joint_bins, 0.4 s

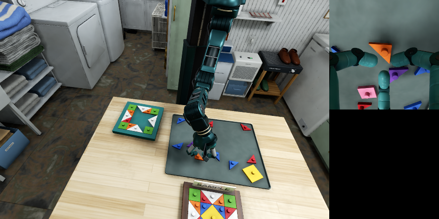R joints 31 53 53 38 -92 114, 611 -234 51, 0 1 -100, -75 -66 0, 24, tips 0 -20 136, 18 10 136, -18 10 136. Torso joints 603. Base. Camera 942 -487 732, -67 16 -73, 19 98 4

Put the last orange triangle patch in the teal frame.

128 126 113 128 142 117 41 128 128 128 128 128 128 128 128 128 128 128 128 128
